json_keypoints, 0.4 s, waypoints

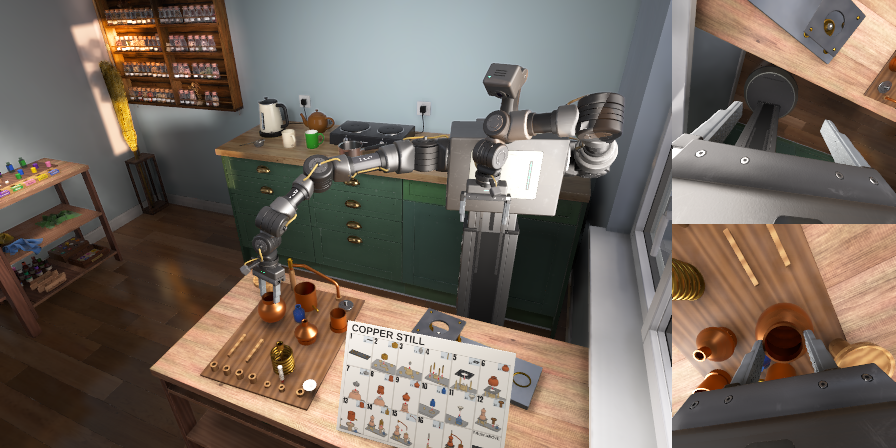R 479 -734 124, 12 -6 -99, -40 -92 0, 54. L 311 -63 385, 0 0 -100, 0 -100 0, 110. Base. Camera 1532 -152 1079, -82 -25 -51, -25 96 -7
{"right": {"points": [463.8, -726.6, 243.2, 493.5, -699.4, 124.2, 463.8, -767.7, 124.4]}, "left": {"points": [311.1, -62.9, 505.2, 310.9, -127.8, 385.1, 310.9, 2.2, 385.3]}, "base": [0.0, 0.0, 0.000]}

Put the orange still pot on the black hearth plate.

{"right": {"points": [464.2, -674.9, 304.6, 492.2, -652.2, 185.6, 466.4, -711.3, 185.8]}, "left": {"points": [310.8, -62.0, 505.3, 310.7, -127.0, 385.3, 310.7, 3.0, 385.3]}}
